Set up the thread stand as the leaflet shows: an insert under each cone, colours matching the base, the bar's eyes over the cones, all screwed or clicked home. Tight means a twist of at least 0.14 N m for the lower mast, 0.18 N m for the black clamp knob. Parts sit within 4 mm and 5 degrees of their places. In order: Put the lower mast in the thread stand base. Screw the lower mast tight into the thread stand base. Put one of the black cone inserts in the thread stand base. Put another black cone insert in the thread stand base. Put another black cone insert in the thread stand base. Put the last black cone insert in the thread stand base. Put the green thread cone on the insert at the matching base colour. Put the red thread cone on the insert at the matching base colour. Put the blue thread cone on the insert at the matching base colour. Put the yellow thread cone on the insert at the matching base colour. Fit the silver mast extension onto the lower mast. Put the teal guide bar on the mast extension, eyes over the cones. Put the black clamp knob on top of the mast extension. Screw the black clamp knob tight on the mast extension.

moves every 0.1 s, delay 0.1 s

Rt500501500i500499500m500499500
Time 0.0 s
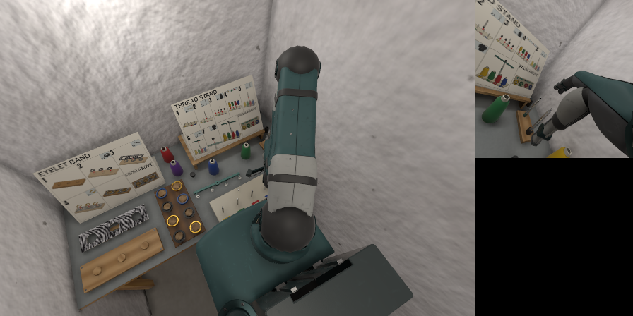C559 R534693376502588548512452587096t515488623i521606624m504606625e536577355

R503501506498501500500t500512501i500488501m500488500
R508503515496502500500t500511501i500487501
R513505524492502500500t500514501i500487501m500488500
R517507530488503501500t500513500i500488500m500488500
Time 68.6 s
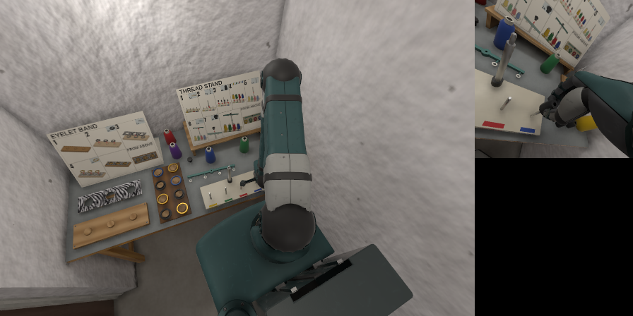C559 R525726361499600501501499600016t515532624i521565625m504562625e528590360

R500528500
R500530500
R500529500
R500523500
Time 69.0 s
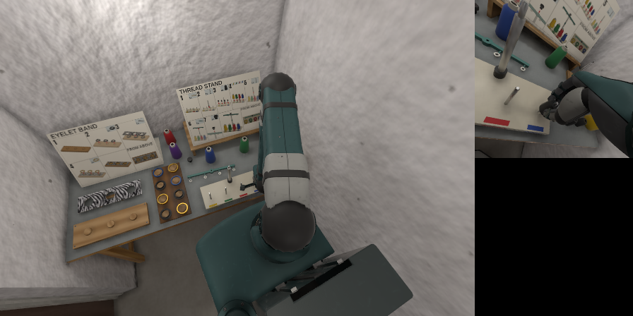C559 R524738361499600500501500600016t515532624i521565625m504562625e528603363

R500516500
hold
R501502499
hold
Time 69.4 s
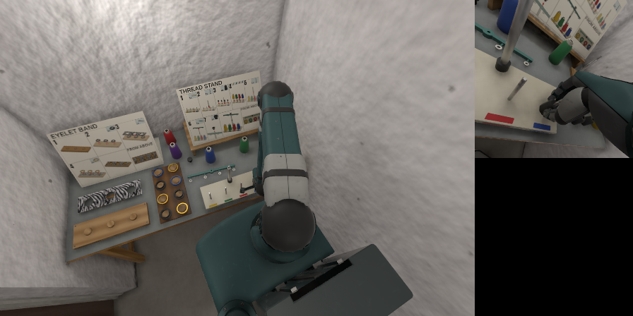C559 R524742361499600501501499600016t515532624i521565625m504562625e528607363

R500501500
R500500500
hold
hold
hold
R500500500
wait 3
Rt502512496i500492498
Rt501506498i500496499m500498499
Rt500499500i500501500m500501500
Rt500498500i500502500m500503500
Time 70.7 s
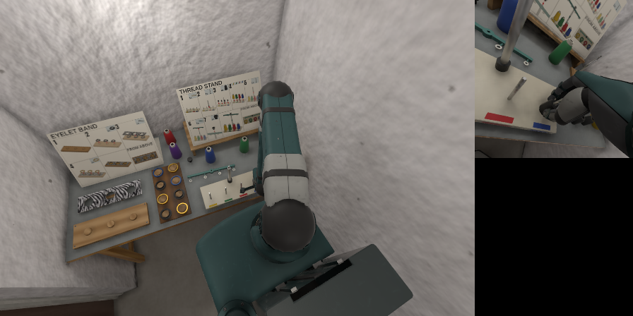C559 R525742361499600501501499600017t515531624i521565625m504562625e528607363

Rt500496500i500504500m500505500
Rt500492500i500507500m500508500
Rm500506500
Rt500495500i500501500
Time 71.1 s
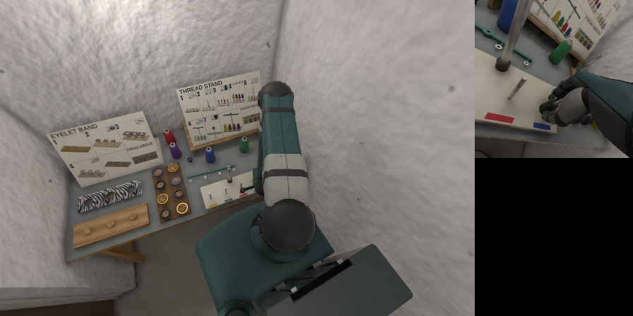C559 R525742361499600501501499600031t515525624i521572625m504570625e528607363

Rt500499500
hold
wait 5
R500489500
R500477500500499499500t500499500i500501500m500501500
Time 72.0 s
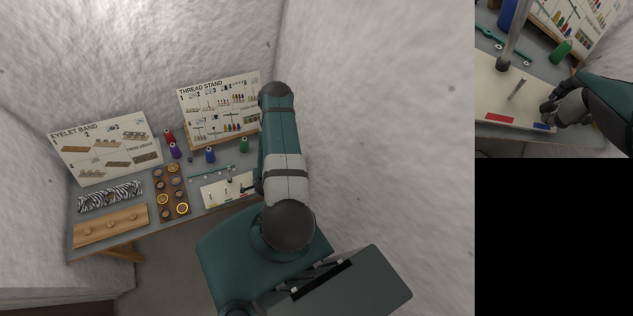C559 R525742361499600501501499600032t515523624i521570625m504571625e528605363

R500464500501496497500
R501457500502492494500
R505457503503489491500
R510463506504488488500
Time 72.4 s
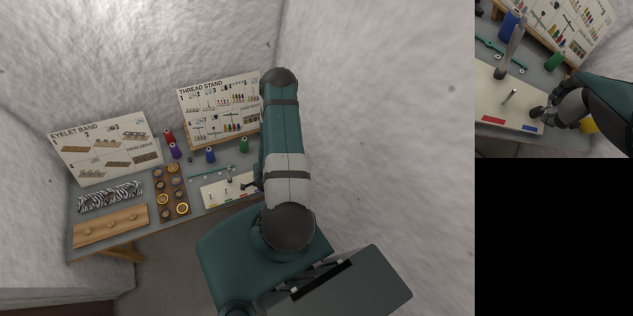C559 R525726361506600503493497600033t515523624i521571625m504571625e529588360

R520481511504489486500
R528500515504491485500
R531513516504491485500
R530520513504491484500
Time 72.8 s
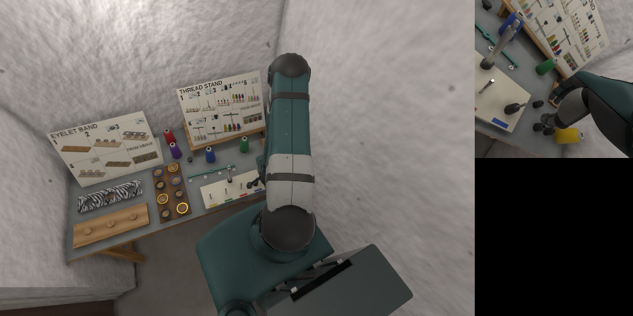C559 R535720366525596512476494597033t515523624i521571625m504571625e536586359

R528523511503491484500
R528525511503492485500
R527524510502494487500
R525522508501496489500
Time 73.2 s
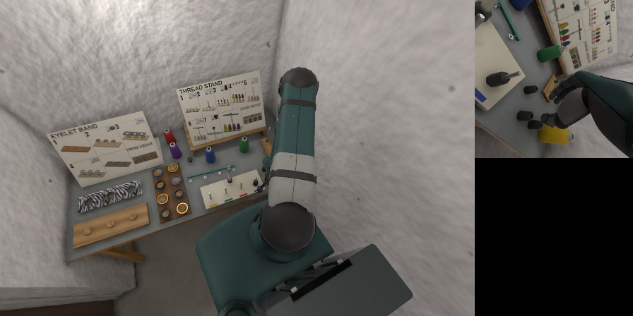C559 R548730372544587520463497593033t515523624i521571625m504571625e544599361

R519518506501498492500
R513514504501499495500
R507507502
hold
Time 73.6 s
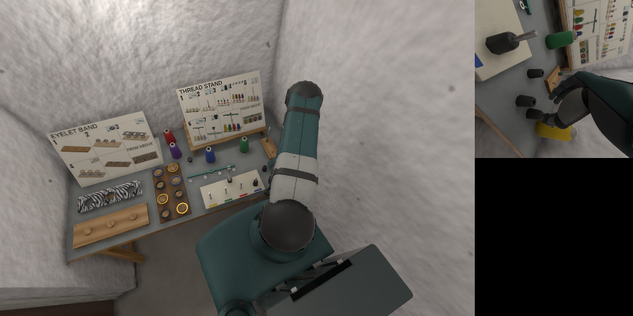C559 R556737375552582523460500592033t515523624i521571625m504571625e548606361

hold
hold
R505507502500501500500
R509515505500502500500
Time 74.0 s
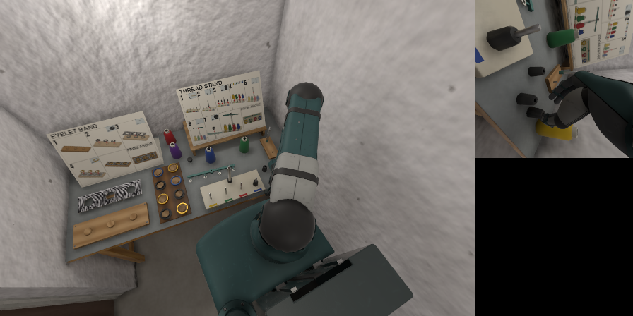C559 R557738375553582522461500592033t515523624i521571625m504571625e549607361

R512520506500503500500
R513520506500503500500
R510516504500502500500
R507511502500502500500
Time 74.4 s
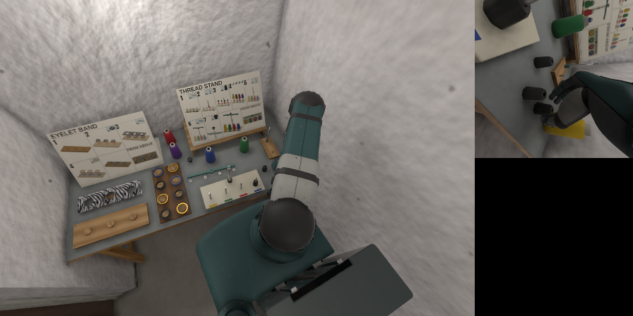C559 R562746377554582520465500594033t515523624i521571625m504571625e552614360

R503505501
hold
R500500500
Rt500505500i500496500m500495500
hold
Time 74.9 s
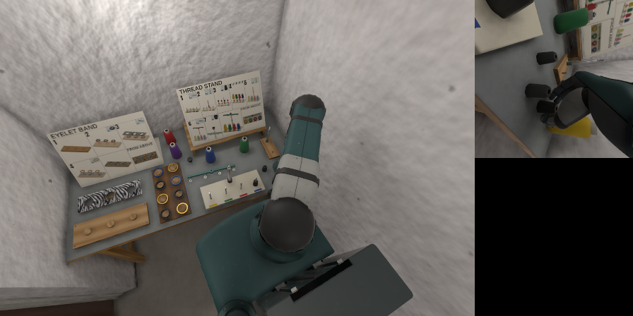C559 R563747378554582520465500594032t515523624i521570625m504571625e553616359

Rt500505500m500495500
Rt500504500i500496500m500495500
Rt500504500i500496500m500495500
Rt500504500i500496500m500495500
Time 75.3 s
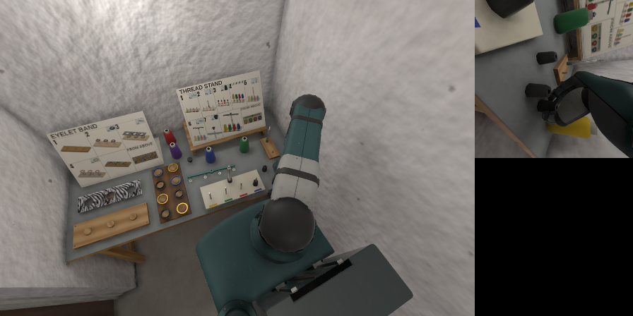C559 R563747378554582520465500594020t515529624i521565625m504564625e553616359

Rt500499500i500501500m500495500
Rt500499500i500501500m500495500
Rt500504499i500498500m500499500
Rt501511498i500494499m500500499
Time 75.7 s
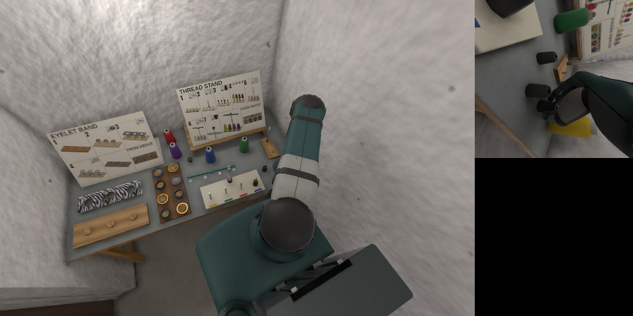C559 R563747378554582520465500594020t515528625i521565625m504560626e553616360

hold
Rt501507498i500496499m500499499
Rt501507498i499495499m500497499
Rt501509497i499494498
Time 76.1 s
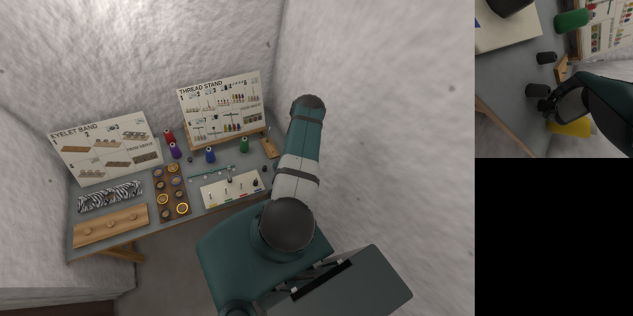C559 R563747378554582520465500594017t515531624i521564625m504562625e553616360

hold
Rt501510498i500493498m500496499
hold
R500494500m500496498
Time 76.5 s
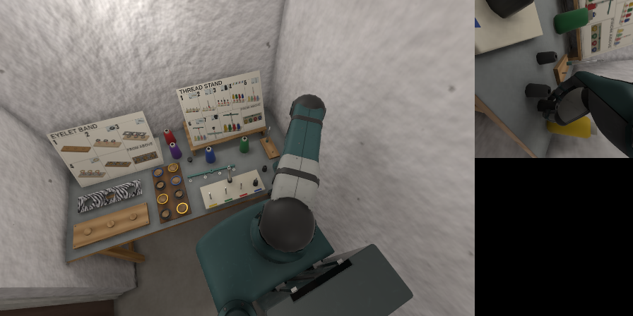C559 R563747378554582520465500594017t515531624i521564625m504561626e553616360

R499484499t501511497i500493498
R495473496499499501500
R488464491496498502500i499492498
R480462486495496502500t501512497
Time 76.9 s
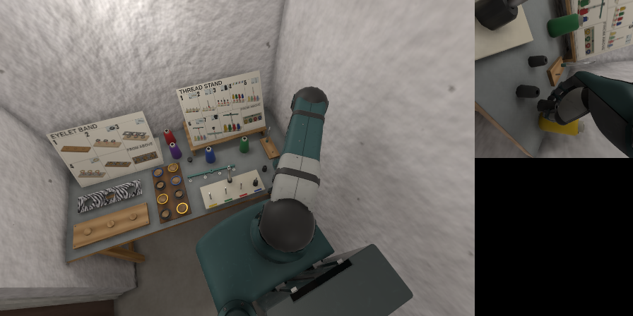C559 R560737376552583518464502593016t515531624i521564625m504561625e551604360

R473465481494494502500t501513496i499491498
R467470478495493502500
R463474477497491501500i500491497
R460478477500489501500
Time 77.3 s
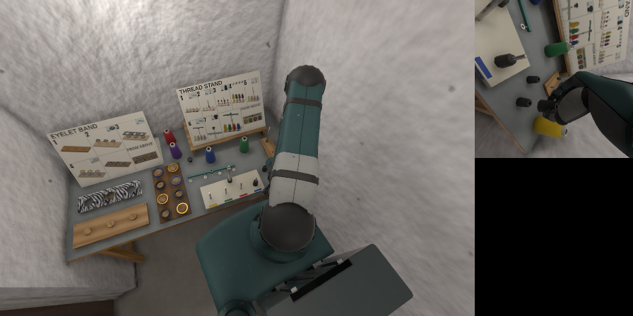C559 R548724368549585518456507590016t515532624i521564626m504561625e544592359

R457482477501488501500
R455485477502486501500
R454488479503485501500
R454493482503484502500
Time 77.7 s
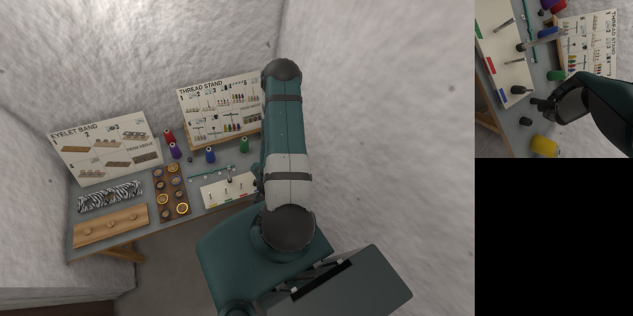C559 R527716357543585530437504578016t515532624i521564625m504561625e524588360

R455498486503484502500
R460503491502485501500
R466508496501488501500
R474511499501491501500
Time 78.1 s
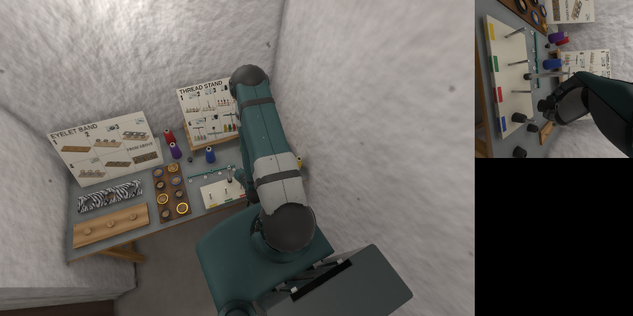C559 R510717353534585541422501563016t515531624i521564625m504561625e506592358

R484512501500495501500
R492510502
R497505501
hold
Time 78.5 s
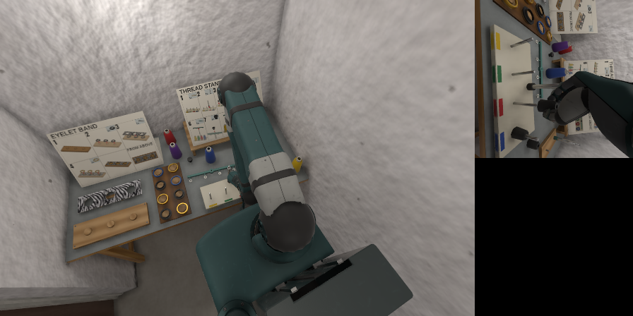C559 R506721354531585542420500559016t515532624i521564625m504561625e501596357

R499500499
hold
hold
R501505501
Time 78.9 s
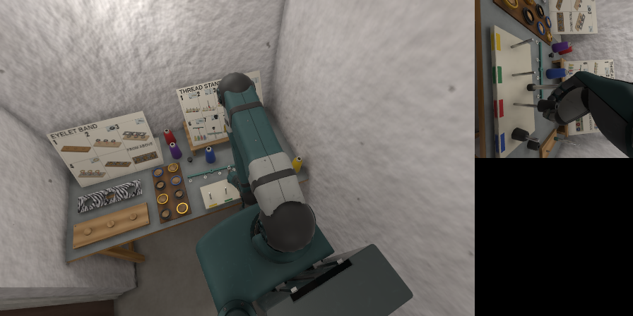C559 R506721354531585542419500559016t515532624i521564625m504561625e501596357

R502510501
R501512500
R500514500
R500521500
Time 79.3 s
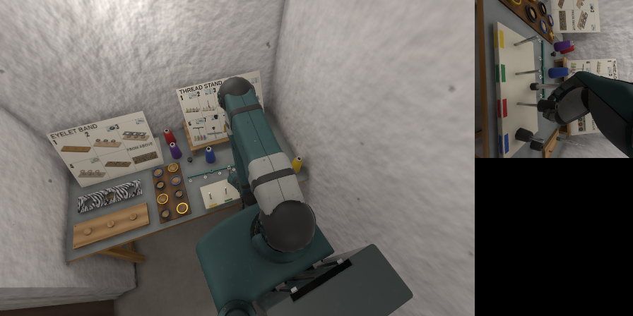C559 R506726354531585542420500559016t515531624i521564625m504561625e501602358

R500528500
R500531500
R500529500
R500522500
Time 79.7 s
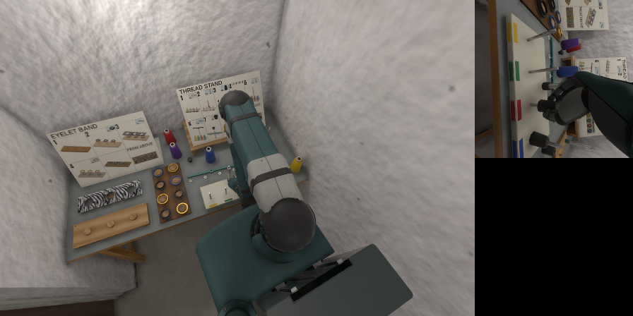C559 R506739354531585542420500560016t515531624i521564625m504561625e501615359

R500515500
hold
R500502500
hold
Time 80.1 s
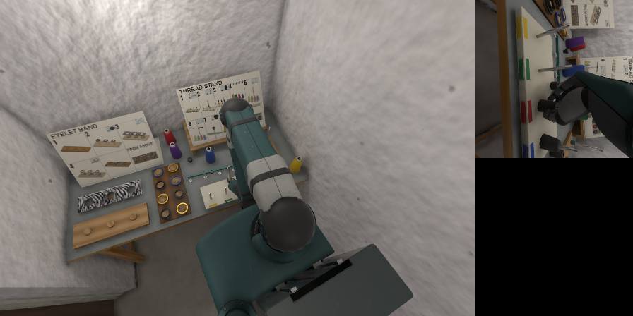C559 R506742354531585542420500560016t514531624i521564625m504561625e501618359

hold
Rt501510497i499493498m501497499
Rt500503500i500498500m500499500
Rt500499500i500501500m500501500
Rt500497500i500503500m500503500
Rt500495500i500505500m500505500
Rt501493500i500508500m500509500
Ri500504500m500507500
Rt501497500i500501500
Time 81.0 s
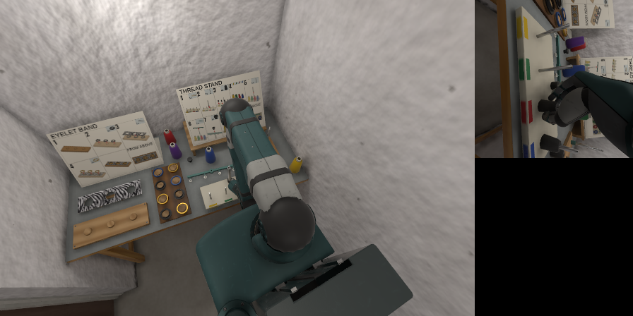C559 R506743354531585542420500560029t514525625i521571625m504568625e501619359

hold
hold
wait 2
R496490495500498500500
R493479490500497500500t500499500i500501500m500501500
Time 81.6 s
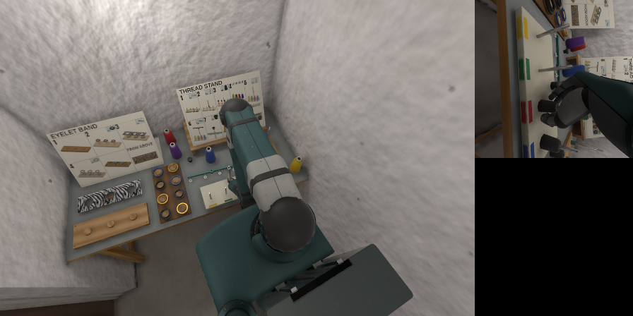C559 R506742354531585542420500559032t515523625i521570625m504571625e500617358

R496466491
R504458497500501500500
R517460510500507500500
R529470524500513500500
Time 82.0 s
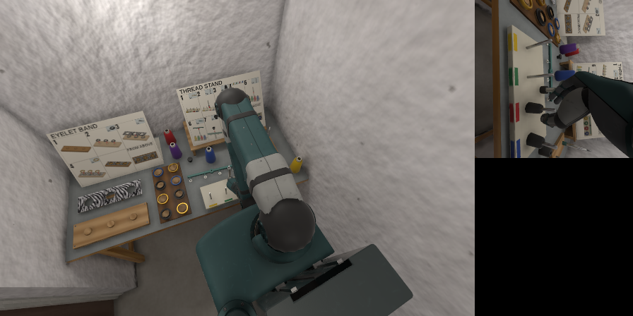C559 R506727352531585542419500559034t515522625i521571625m504571625e502601359

R535486535500515500500
R537501540500515500500
R534514540500514500500
R531521538500511500500
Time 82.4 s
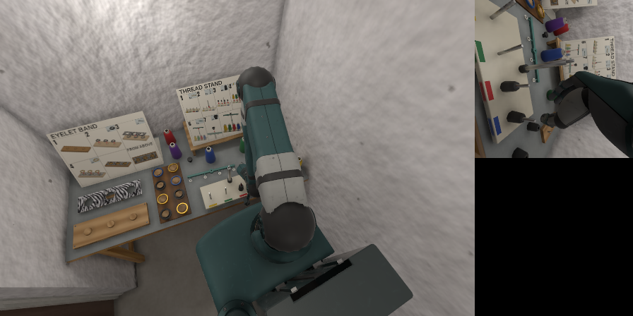C559 R520723366539585535434500575034t515522625i521571625m504572625e519594361

R524523532500508500500
R518523525500506500500
R512520516500504500500
R507515510
